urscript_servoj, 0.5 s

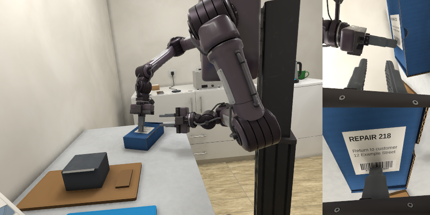R joints 84 26 -110 95 -47 1 67, 449 6 894, 0 38 -93, -100 -1 0, 0. L joints -22 14 -70 104 69 14 74, 331 6 944, 100 -2 -6, -5 29 -96, 30. Torso joints 806. Base. Camera -4 777 1227, 39 -89 -26, -92 -37 -10
servoj([1.4616, 0.4611, -1.9274, 1.6591, -0.8186, 0.0175, 1.1626]) # right
rq_move(255) # right
servoj([-0.3841, 0.2421, -1.2142, 1.8159, 1.2121, 0.2410, 1.2888]) # left
rq_move(185) # left
set_torso([0.806])
set_base([0.000, 0.000, 0.0000])

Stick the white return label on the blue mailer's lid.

servoj([1.5736, 0.6543, -1.8870, 1.8667, -0.9162, 0.0562, 1.1891]) # right
rq_move(190) # right
servoj([-0.3853, 0.2427, -1.2162, 1.8174, 1.2139, 0.2432, 1.2874]) # left
set_base([0.000, 0.000, 0.0001])
